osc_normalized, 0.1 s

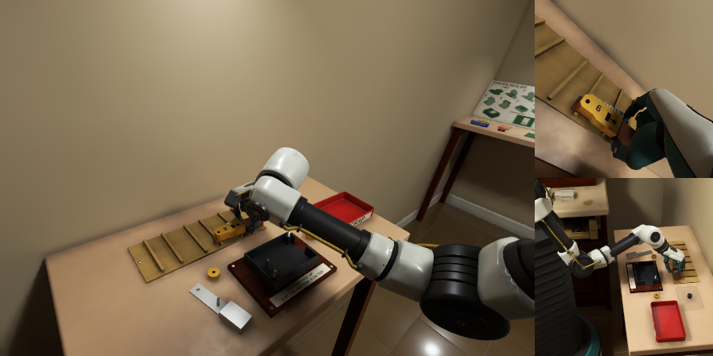R 511 -424 898, -2 -12 -99, 89 -45 3, 18, tips 15 28 123, 15 78 125, 6 44 64, -11 45 113, -21 40 52. Base. Camera 286 60 1313, 31 -82 -47, -91 -40 9

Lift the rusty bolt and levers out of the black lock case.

[0.002, 0.004, 0.046, 0.000, 0.000, 0.000, 0.35, -0.001, 0.017, 0.006, 0.001, -0.019, 0.006, 0.000, 0.000, 0.000, 0.000, 0.011, -0.055, 0.000, -0.002, 0.009, 0.000, 0.000, 0.000]
